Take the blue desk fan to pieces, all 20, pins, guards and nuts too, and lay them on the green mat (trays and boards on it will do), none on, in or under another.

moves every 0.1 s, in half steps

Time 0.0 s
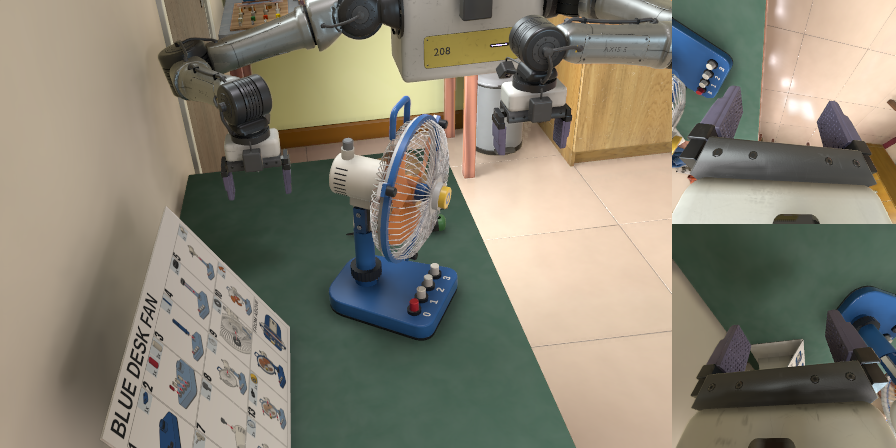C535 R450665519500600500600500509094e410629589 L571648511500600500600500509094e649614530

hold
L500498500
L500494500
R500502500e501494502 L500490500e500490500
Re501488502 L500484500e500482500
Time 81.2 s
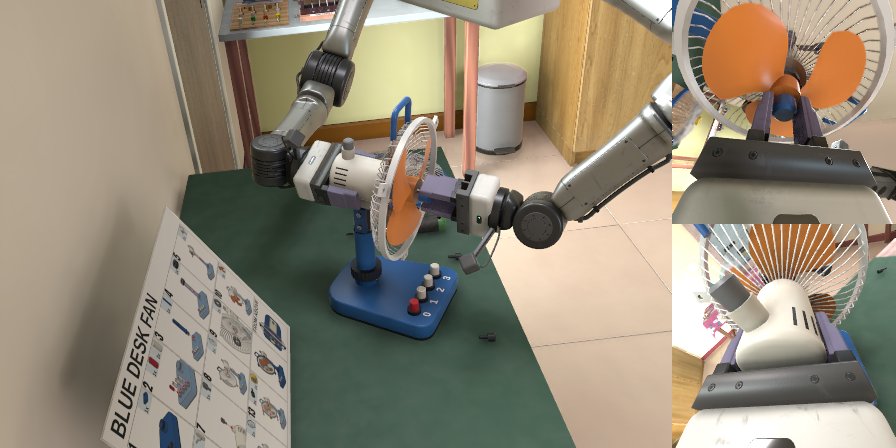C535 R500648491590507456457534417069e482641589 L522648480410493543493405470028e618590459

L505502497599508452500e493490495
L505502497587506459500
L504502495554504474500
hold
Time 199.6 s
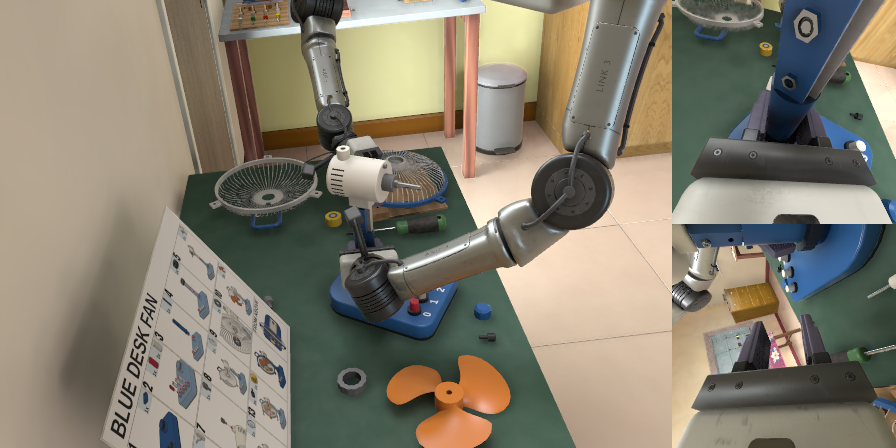C535 R506674521541541419474591533040e479612628 L497685495493526596600500508034e569630444

R539474484539566415500
R540478486540564413500
R540482489540562413500
R542488492541562414500
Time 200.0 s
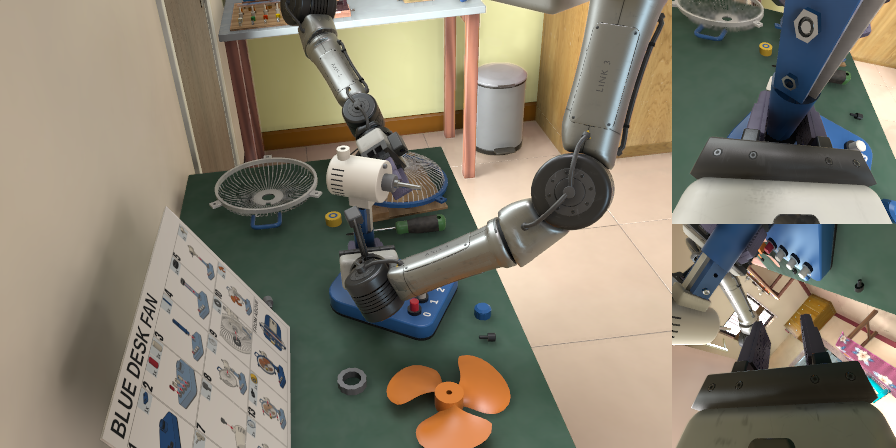C535 R515670519529543415548570552040e474611625 L497685495493526596600500507034e569630445

R539494496543562415500
R539498500544562417500
R537502504545562419500
R535508510546564423500
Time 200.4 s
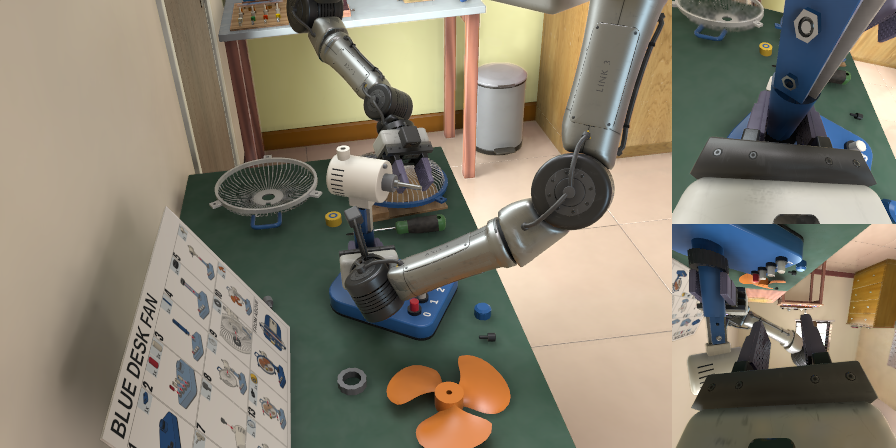C535 R523669519520556420594511531040e477614624 L497685495493526596600500508034e569630445

R533512513547566429500
R532514519548568435500
R528518525549570442500
R524522530552572450500
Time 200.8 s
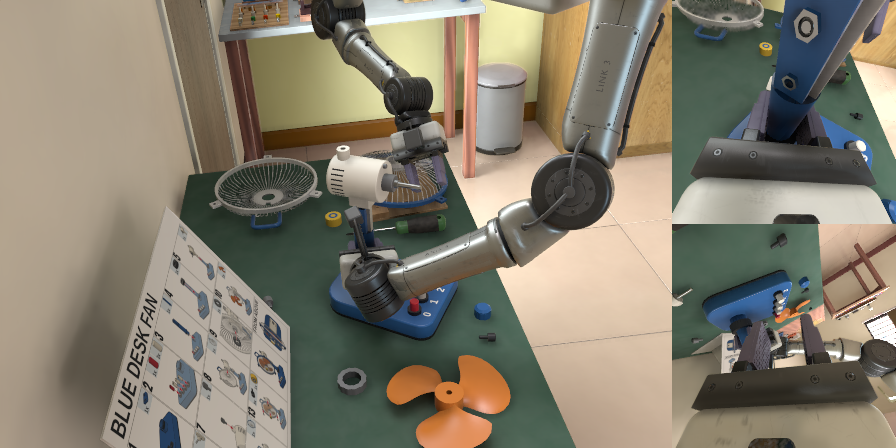C535 R529673524513575435591464477040e490619626 L497685495493526596600500508034e569630445

R520526535552574458500
R515528538552576470500e591524506
R512532541551578480500e597524500
R507534540547578494500e603524491
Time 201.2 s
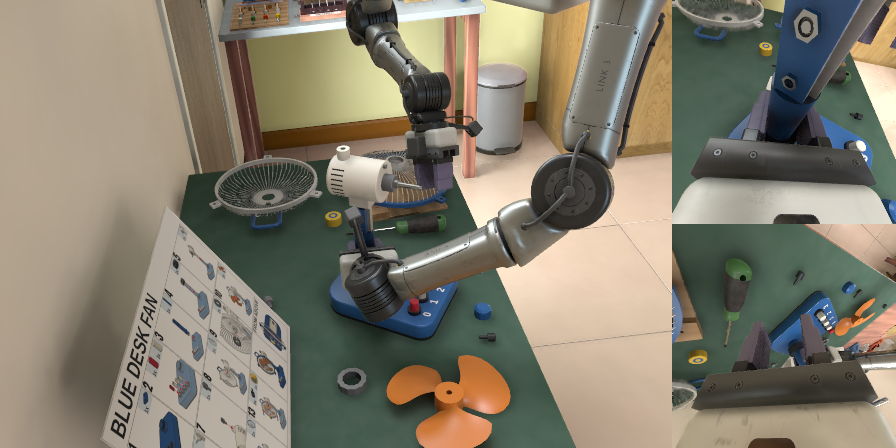C535 R532679532501592462554467422040e508624628 L497685495493526596600500508034e569630445

R503536537546576504500
R496536533540572514500
R492536526534564522500
R488532516523548524500
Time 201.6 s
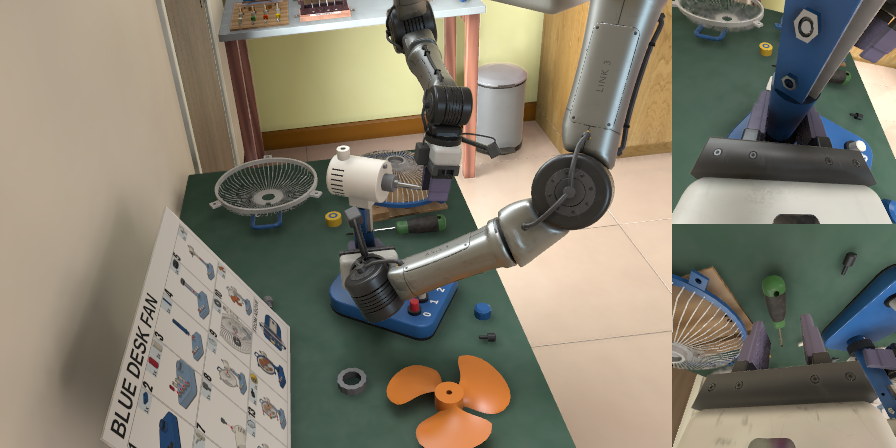C535 R532686538480598492511494401040e530628623 L497685495493526596600500508034e569630444

R490524506516532521500
R490514503
R497504499503504505500
hold
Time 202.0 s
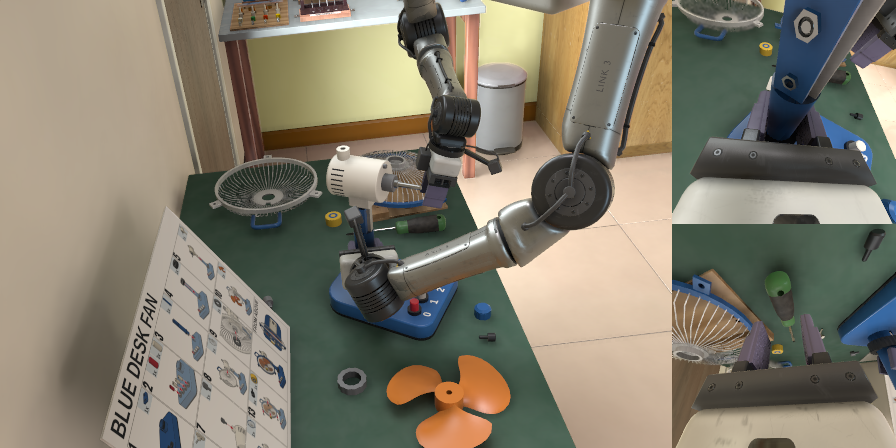C535 R530689539473596500500500400040e536629619 L497685495493526596600500508034e569630444

hold
hold
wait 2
R494526501500498500500e484502500
R486550504500496500500
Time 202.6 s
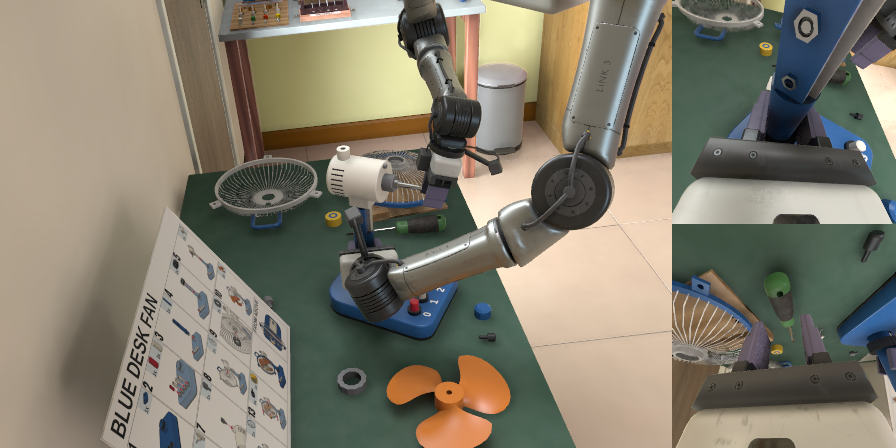C535 R530691539473596500501500400040e535630619 L497685495493526596600500508034e569630445

R480564505
R482566501499500498460
R486554499499500498500
R488536500
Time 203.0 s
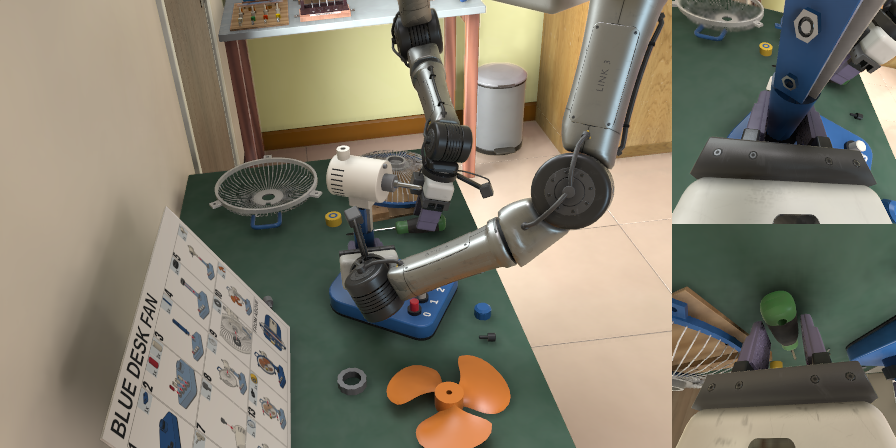C535 R527703540473596500502500400040e533631616 L497685495493526596600500508034e569630445

R493518500
hold
hold
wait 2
R495480499e492498507
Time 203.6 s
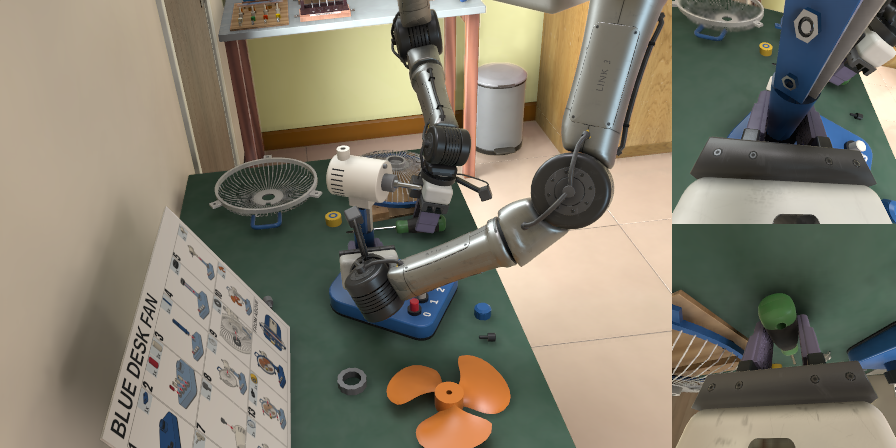C535 R527704539474596499502500400032e532631616 L497685495493526596600500508034e569630445

R494446497e492494514
R494414490500498500500e496494514
R496406484501494495500e497498506
R498418480504480479500e476502498
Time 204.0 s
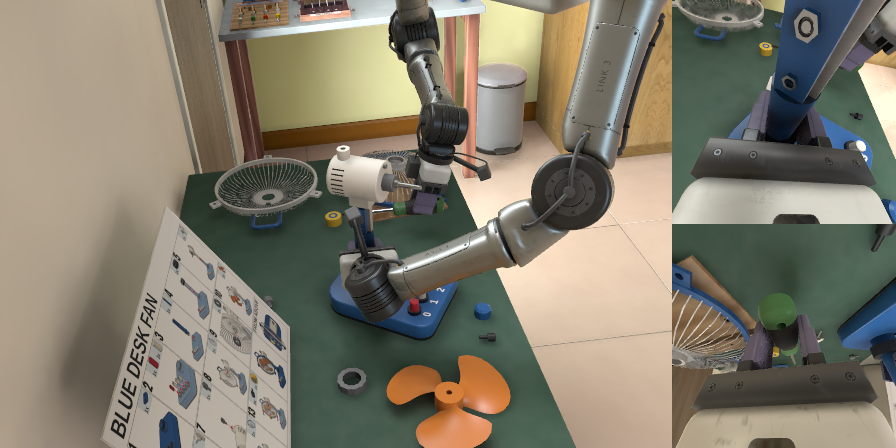C535 R525690538475597499504500400032e531630618 L497685495493526596600500508034e569630444

R500436484508466461500e453506490
R499446487507458452500e441508485
R499446487506458450500e441510481
R499444487502460448500
